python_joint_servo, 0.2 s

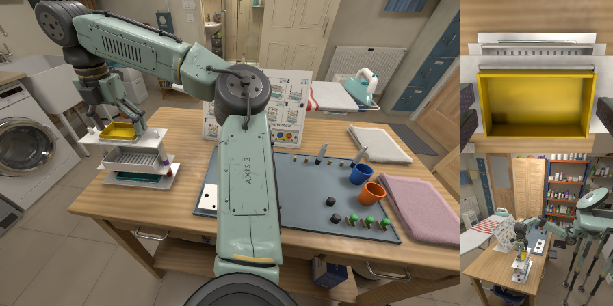R joints 0 117 -80 78 115 -104 -98, 612 377 199, 0 0 -100, -4 100 0, 110. Torso joints 607. Base. Head 8 42. Camera 238 12 492, 73 10 -68, 14 -99 0
arm.servo_j([-0.005, 2.035, -1.394, 1.366, 2.004, -1.818, -1.715])
arm.gripper.move(0.110)
torso.move(0.607)
base.move(0.000, 0.000, 0.000)
head.move(0.141, 0.741)

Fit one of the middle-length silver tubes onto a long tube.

arm.servo_j([0.001, 2.059, -1.394, 1.350, 2.025, -1.827, -1.730])
head.move(0.142, 0.741)
